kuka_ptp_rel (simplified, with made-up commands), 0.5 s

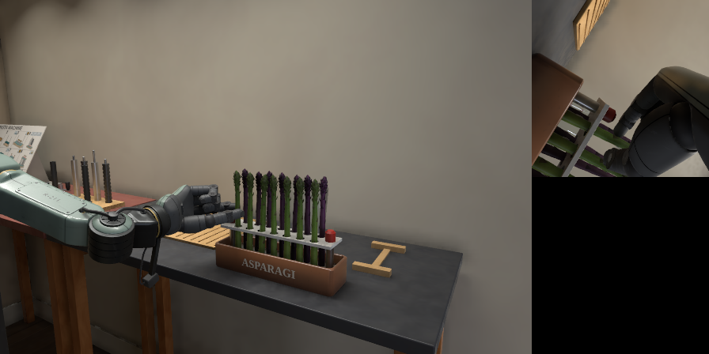R joints 108 -9 81 -78 70 -16, 160 -469 132, 21 -98 0, 97 21 12, 9, tips 19 37 149, 21 77 150, 8 54 85, -14 49 78. Torso joints 771. Base. Camera -639 -500 354, 98 -5 -18, -5 -100 0

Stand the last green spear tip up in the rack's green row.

PTP_REL {A1 3.68, A2 -3.71, A3 3.15, A4 -1.21, A5 3.53, A6 0.13}
GRIP(15.7)
SET_thumb({thumb_x -0.1, thumb_y -5.8, thumb_z 0.0})
SET_index({index_x -0.6, index_y 4.9, index_z 0.0})
SET_middle({middle_x 0.0, middle_y -0.1, middle_z 1.3})
